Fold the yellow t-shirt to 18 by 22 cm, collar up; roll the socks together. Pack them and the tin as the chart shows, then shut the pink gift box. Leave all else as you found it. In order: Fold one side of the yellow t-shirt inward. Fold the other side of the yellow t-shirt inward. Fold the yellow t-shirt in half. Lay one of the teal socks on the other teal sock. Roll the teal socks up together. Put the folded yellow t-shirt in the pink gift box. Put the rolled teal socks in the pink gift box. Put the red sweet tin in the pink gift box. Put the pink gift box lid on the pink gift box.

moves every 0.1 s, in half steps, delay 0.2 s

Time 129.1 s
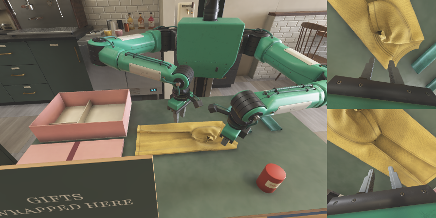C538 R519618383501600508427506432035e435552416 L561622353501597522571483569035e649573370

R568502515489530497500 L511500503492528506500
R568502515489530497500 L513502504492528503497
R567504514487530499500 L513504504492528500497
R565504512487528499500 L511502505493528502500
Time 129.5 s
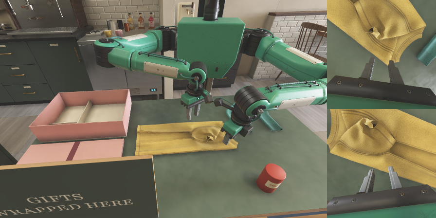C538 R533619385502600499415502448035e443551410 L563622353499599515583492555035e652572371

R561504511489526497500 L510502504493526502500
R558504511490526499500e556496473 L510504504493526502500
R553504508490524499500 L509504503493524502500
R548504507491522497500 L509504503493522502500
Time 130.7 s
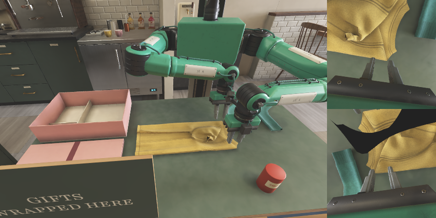C538 R566625389501598481400499493032e474555396 L569625354500600500600500508032e660572374

hold
R499498501
hold
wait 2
R497500503 L497498503
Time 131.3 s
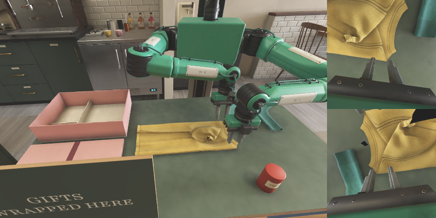C538 R567626389501598480400500494032e476555395 L569626354500600501600500506032e660572374

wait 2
L499498501
hold
R499502501 L499502501
R499510501 L499512504
R500520500 L500520506499502499500
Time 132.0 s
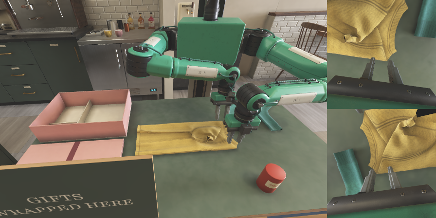C538 R567626390501598480400500494032e476556395 L569626354500600500600500506032e660573374

R501526501e504512498 L502526507
R501526501e507510498 L502526507
R501522499 L500522506
R500514500 L502514504
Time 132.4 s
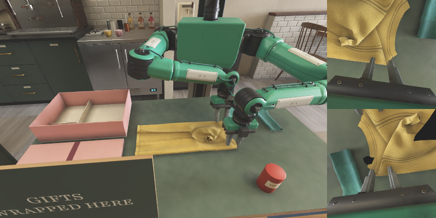C538 R568632389501598480400500494032e477558395 L570632355500600500600500505032e660575374

R499504501 L500504503
hold
hold
R499500501
R499502501 L499500501
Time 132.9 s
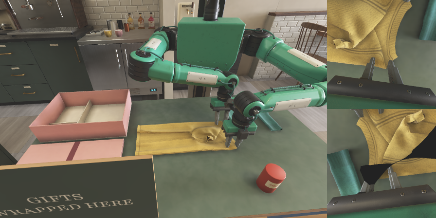C538 R568634389501598480400500494032e477559395 L570634355500600500600500505032e660576375

R499502501 L499502501
R499502501 L499504501
R499504501 L499504501
R500504500 L500504503
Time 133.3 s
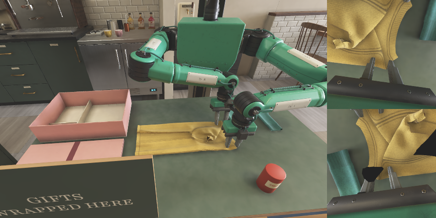C538 R568634389501598480400500494032e477560395 L570634355500600500600500505032e660577375

R500504500 L500504503
hold
hold
hold
hold
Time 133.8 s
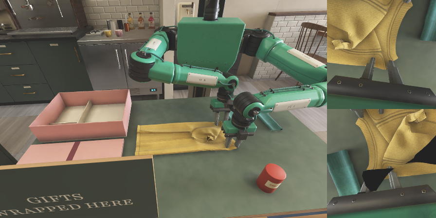C538 R568635389501598480400500494032e477560395 L570635355500600500600500505032e660577375

R499504501 L499504501
R494504500499502499495 L496504502500500500495
R489502500 L490504502
R489504500500500500495 L487504502500500500495
R489504500 L489504500500500497495
R490504502500500500495 L490504502500500497495
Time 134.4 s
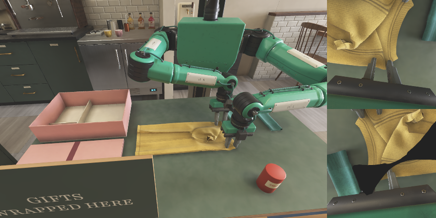C538 R566635389501598479400500495022e476560395 L568635355499600500600501505023e659577374

R490504502 L490504502500500500495
R492504500500500500495 L493504502500500500495
hold
R496504502501500499497 L497502503500500500496
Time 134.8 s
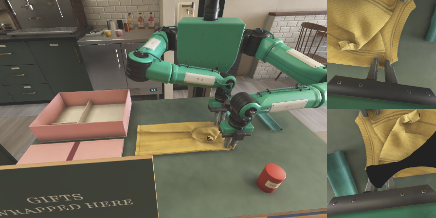C538 R565635389501598479400499495011e475560396 L567635355500600499600500506014e657577374

L497504503
R497504503499500499497 L499504501501500499497
hold
R499504501 L499504501500500500497
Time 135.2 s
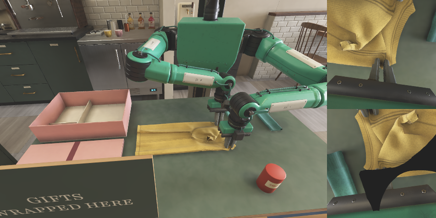C538 R564635389501598480400500495003e474560396 L566635355500600499600500506007e657578374

hold
R499504501501500501497
hold
hold
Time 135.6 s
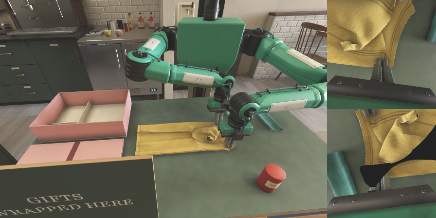C538 R564635389501598479400500495002e474560396 L566635355500600500600500506004e657577374

R499504501500500500505 L500504503500500500505
hold
hold
hold
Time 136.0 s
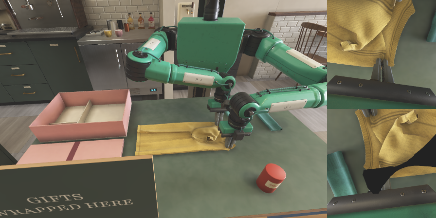C538 R564635388501598479400500495002e474560396 L566635355500600500600500506005e657578374

hold
R500498503 L501500501
R503494503499500501500 L504496501
R507488504500500503500 L507490501500500503500
R510482504500500506500 L510482501500500506500
R511480503499498507500 L511478503499500507500
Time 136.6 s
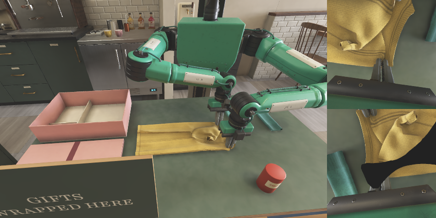C538 R565634389500598479400499495002e475560396 L567634355499600500600501506004e658577374

R513478504499498507500 L511478503499500507500
R513478504500500506500 L514478502499500507500
R516478504499500507500 L517476502499502507500
R518478504499500507500 L518476501499500507500
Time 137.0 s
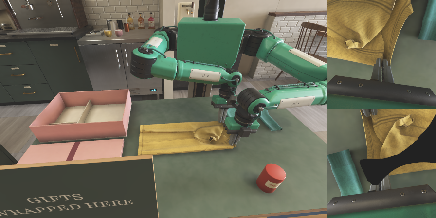C538 R568630389495598479400494494002e480556395 L570630355494600500600506506004e663576376

R518476504499500507500 L518478504500500508500
R518478504499500507500 L520478502502500507500
R518480504499500507500 L520478502500500506500
R518480504499500507500 L518480504499500507500
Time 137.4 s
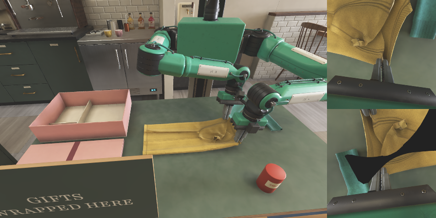C538 R572625389490597479401488494002e486553394 L574625355488599499599512505004e669575379

R517482502499500507500 L518482504499500507500
R517484502499500507500 L516484504500500506500
R514486502500500506500 L514486502500500506500
R511490503500500503500 L511490503
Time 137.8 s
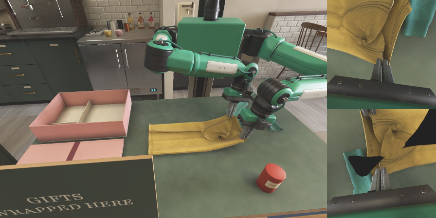C538 R577621390484596478402482494002e495550393 L579621356482598499598518505004e677573383

R509492503500500503500 L509492503500500503500
hold
L501498501
hold
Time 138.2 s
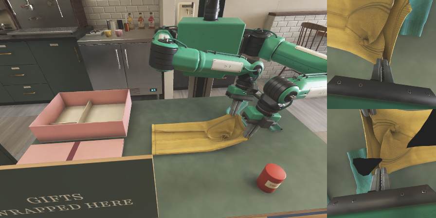C538 R579619390481596478402480494002e499549393 L581620356480598499598520505004e680573385

L499498501
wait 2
R496496502 L496496502499500499500
R490494502499500499500 L489492500
R482490502500500497500e475490501 L482488502500500497500
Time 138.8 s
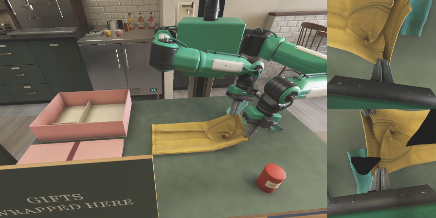C538 R579619390482596478402480494002e499549393 L581620356480598499598520505004e680573385

R479488502501500496500 L479486502500500494500
R475488501500500494500 L476486502
R473488499500500494500 L473486502500500494500
R470488499500500494500 L470486499500500494500
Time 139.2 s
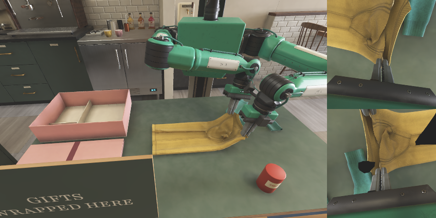C538 R575618390484596478402482494002e494547393 L577617356483598499598517505004e676572383

R468488502500500494500 L466486501498500493500
R465488502501500493500 L465486500498500493500
R462490500501500493500 L463488501498500493500
R459494500500500492500 L460492501500500492500
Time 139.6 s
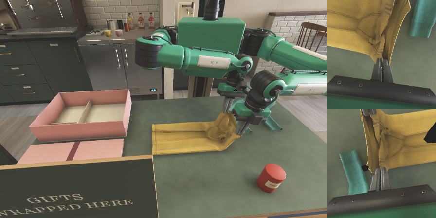C538 R568615389490597478401488494002e482547395 L570614355488599499599512505004e666570376

R459494500501500490500 L456494500501500490500e443488473
R456494500501500490500 L453494500501500490500
R453494500501502490500 L453492500500500489500
R452494498501502490500e430504525 L452494498500500489500
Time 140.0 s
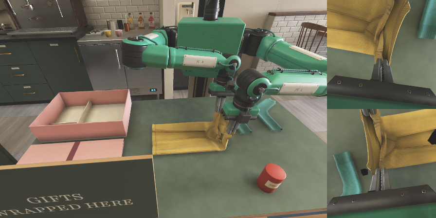C538 R560614389495598479400494494002e472548397 L562613355494600499600506506004e657569372

R450496500501500490500e426504529 L450494497500500489500
R450496500500500489500 L449496499500500489500
R449498499501500487500 L448498500500500489500
R449500499503500489500 L448500500500500489500
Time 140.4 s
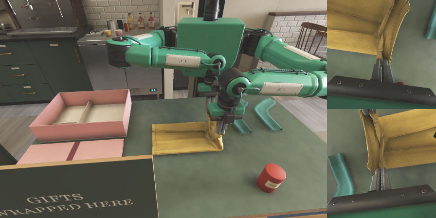C538 R548613388504598479400503494002e453549404 L550612354504600500600496506004e639566367

R449502499501500490500 L449500499498500490500
R449504499500500489500 L449502499500500492500
R450504500500500489500 L449504499501500490505
R452506498501500487500 L449506499500500489500e425488501
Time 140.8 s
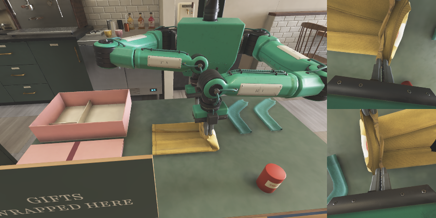C538 R537613387512597480401511494002e442552411 L539613354511599500599489506004e627565365

R452508498503500489500 L450508500500500489500e425482503
R452508498501500490500 L452508498500500489500e425474506
R455508498500500489500 L455508498498500490500e428480509
R456510500500500489500 L456510500500500492500e431496512
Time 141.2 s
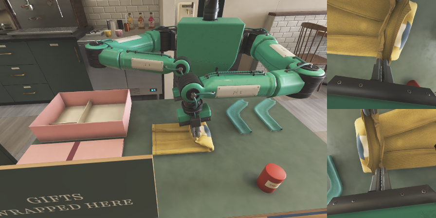C538 R526615387521596480402520494002e428556423 L528615353520598501598480506004e611562366

R458514498501500490500 L458514498501500490500e433502516
R460518498501500490500 L460516498500500489500
R463520498501500490500 L462518500498502490500
R465518500500500492500 L465520500500502492500
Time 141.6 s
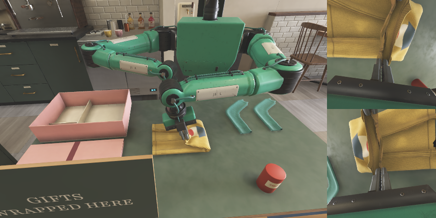C538 R514619386530594481404529494002e415561438 L516618352529596501595471506004e591560370

R467516499500500492500 L466518498500500492500
R470516499500500492500 L467516499498500493500
R470516499501500493500 L470514499500500494500
R473516499501500493500 L476514499500500494500
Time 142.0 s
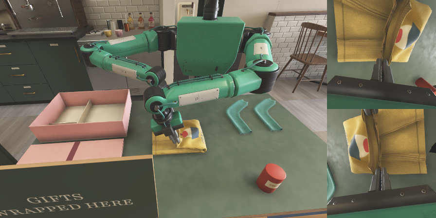C538 R507623386535592481406535494002e411564445 L509622352535594501593465505003e581562373

R476514499500500494500 L477514501500500494500
R480512501500500494500 L477514501500500494500
R483510500 L480512501
R484510499500502497500 L486510500499500499500
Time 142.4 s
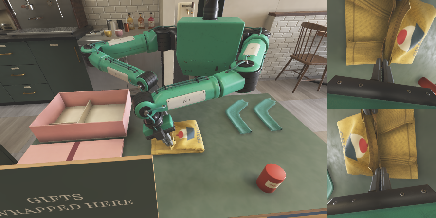C538 R501627385541589481409540494002e407567454 L502626352540591502591460505003e568565381

R489508500501500496500 L490506499498500496500
R493504502 L493504502
hold
L504498501
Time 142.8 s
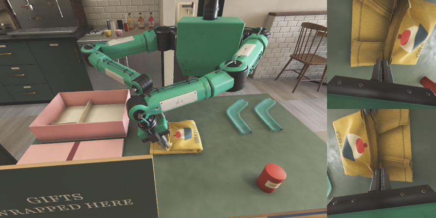C538 R498629385543589482410542495002e406567457 L499628351542591502590458506003e563566384

hold
hold
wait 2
R504498501 L504498501
hold
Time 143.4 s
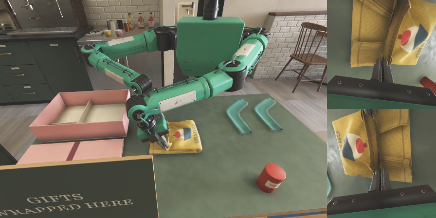C538 R497629385543589482410542495002e406567457 L499628351542591502590458506003e562567385

R504498501 L504498501
hold
hold
R499502504 L500504506501500501500
R496506507 L497510509
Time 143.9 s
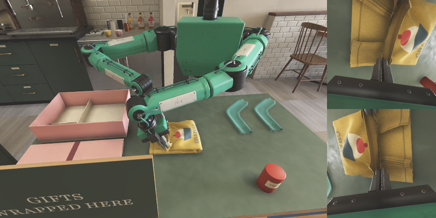C538 R498629385543589482410542495002e406568457 L500628351542591502590458506003e562567384

R495508509500502506500 L497512509500500506500
R495510509499502513510 L497510509500500511510
R495506506499500516500 L496506504500500517509
R490502502499500518508e507490481 L490502502499500518507
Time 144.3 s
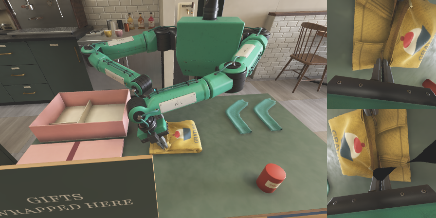C538 R496631386540590481408540495002e406568458 L498631353540592502592460505003e563568384

R486500500499500518500e505486483 L486500500499500518500e517498488
R483500500499498518500 L483500500499500518500
R482500499499500518500 L483498500499500518500
R479500499499500518500 L482500502499500518500
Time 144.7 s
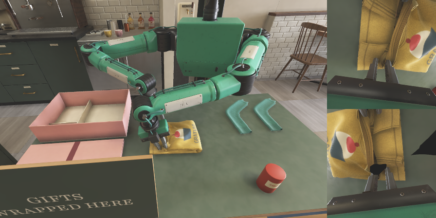C538 R493632387526595481403526495018e407565454 L495632353525597502597475505018e569568380

R479500499499500518500 L480500501499500518500
R480498501499500518500 L477498501499500518500
R479498499498500517500 L479498499498500517500
R479496499498500514500 L482496499499500516500
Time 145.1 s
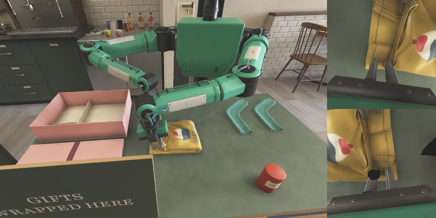C538 R489632386514597480401514495018e408564452 L491632353513599501599487505018e572569378

R480494501498500514500 L480494501500500514500
R480492501500500514506 L480492501499500513506
R482484499500500508500 L482484502
R484472499500500503505 L486472500500500503506
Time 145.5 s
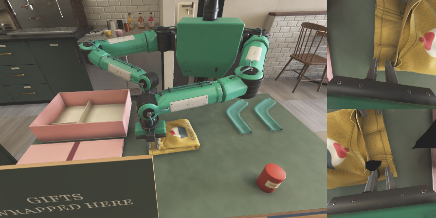C538 R483631386502598479400501495025e408562451 L485631352501600500600499505024e574570377

R490458502 L489458500
R496452502e496476507 L497452500e490492505
R500466500 L500466503e490480502
R501488501 L503488503
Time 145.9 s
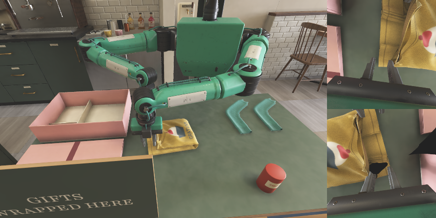C538 R480623386501598479400500495030e407558454 L482623352500600500600500505030e572567378

hold
hold
hold
R501500501
R504502501500500497500
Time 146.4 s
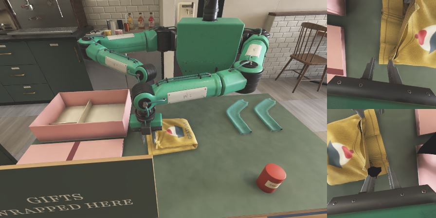C538 R480622386501598479400500495030e407558454 L482622352500600500600500505030e572565378

R504504501
R501504501498500496500
R504504501500500494500
R504506501500500494500
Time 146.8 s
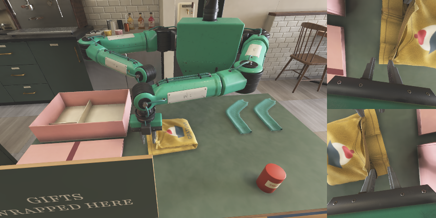C538 R480623386503598479400502495030e407558454 L482622352500600500600500505030e572565378

R504506501500500494500
R504506501501500493500
R504506501501500493500
R504506501500500492497
